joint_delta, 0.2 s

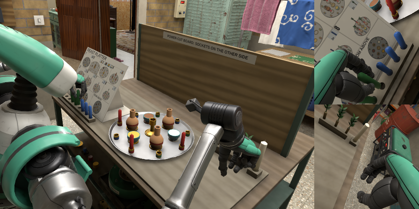R joints 118 97 -71 111 -93 87 -160, 448 -460 207, -1 0 -100, 99 -12 -1, 23, tips 15 28 124, 24 66 125, 6 66 125, -10 40 66, -22 39 59. L joints 99 111 -73 125 109 -64 -17, 405 384 99, 1 1 -100, -86 51 0, 6, tips 15 -35 124, 24 -57 126, 6 -55 125, -10 -40 62, -21 -39 56. Torso joints 154. Base. Camera -29 -672 620, 61 65 -45, 75 -65 7

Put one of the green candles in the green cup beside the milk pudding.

R500500500500500500500499t500500500i500500500m500500500r500500500l500500500 L514469567483515434542494t502484494i497511496m500508496r500500497l500499498 B500500500
